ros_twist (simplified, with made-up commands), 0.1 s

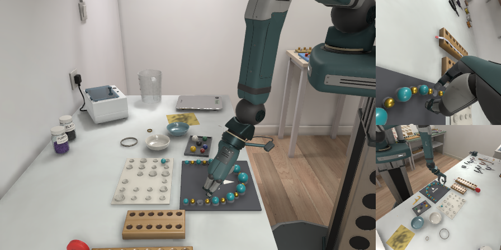R 348 401 47, 28 -12 -95, 21 98 -6, 14, tips 15 27 125, 15 67 125, 7 44 72. Camera 172 1036 570, 33 -83 -44, -93 -36 -1

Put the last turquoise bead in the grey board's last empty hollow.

twist: {linear: {x: 0.169, y: -0.095, z: 0.030}, angular: {x: 0.02, y: 0.15, z: -0.58}}
gripper: {position: 0.014}
thumb: {thumb_x: 0.000, thumb_y: 0.000, thumb_z: 0.000}
index: {index_x: 0.000, index_y: 0.000, index_z: 0.000}
middle: {middle_x: 0.000, middle_y: -0.002, middle_z: 0.010}
